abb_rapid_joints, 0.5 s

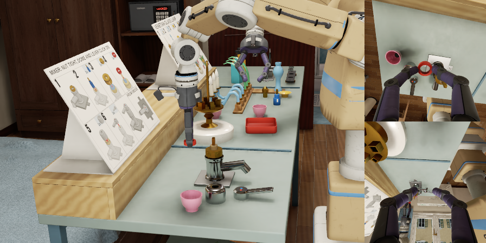R joints 128 58 -122 123 -45 29 -16, 335 -202 220, -1 57 -82, -100 0 0, 30, tips 0 -24 146, 0 23 147. L joints 114 12 -124 80 -66 27 -102, 457 190 144, 0 0 -100, 20 -98 0, 26, tips 0 21 146, 0 -21 146. Torso joints 540. Base. Camera 153 1409 589, 24 -92 -30, -97 -24 -5
T_ROB_R: MoveAbsJ [127.6,58.3,-121.9,122.9,-45.4,29.5,-15.6], vmax, fine, tool0;
T_ROB_R: g_MoveTo 30.5;
T_ROB_R: Set_thumb [0.0,-23.9,145.9];
T_ROB_R: Set_index [0.0,23.2,146.5];
T_ROB_L: MoveAbsJ [113.9,12.5,-123.5,79.8,-65.8,27.1,-102.1], vmax, fine, tool0;
T_ROB_L: g_MoveTo 26.2;
T_ROB_L: Set_thumb [0.0,21.4,145.8];
T_ROB_L: Set_index [0.0,-21.4,146.1];
Set_torso [540.0];
Set_base [0.0,0.0,0.0];

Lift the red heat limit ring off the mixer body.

T_ROB_R: MoveAbsJ [127.7,58.4,-121.9,123.1,-45.5,29.5,-15.6], vmax, fine, tool0;
T_ROB_R: g_MoveTo 31.0;
T_ROB_R: Set_thumb [0.0,-23.9,145.6];
T_ROB_R: Set_index [0.0,23.7,146.2];
T_ROB_L: MoveAbsJ [100.8,11.4,-128.5,71.5,-57.5,20.0,-105.9], vmax, fine, tool0;
T_ROB_L: g_MoveTo 11.2;
T_ROB_L: Set_thumb [0.0,7.4,141.2];
T_ROB_L: Set_index [0.0,-1.6,138.8];
Set_base [0.2,0.0,0.0];
